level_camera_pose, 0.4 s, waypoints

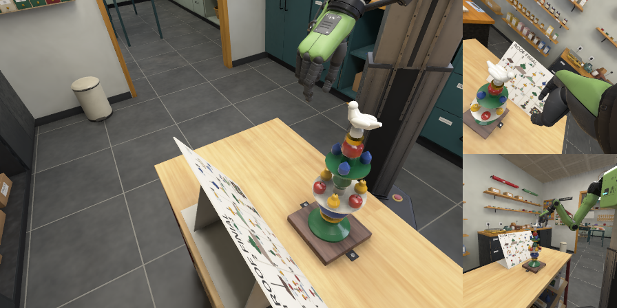R 155 275 476, 0 100 0, -81 0 -59, 21, tips 15 21 124, 15 72 126, 7 43 74, -10 40 66. Camera 1403, -5 67 74, 100 8 0
R539569369500600500419500441021t500500500i500500500m500500500r500500500

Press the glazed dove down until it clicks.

done
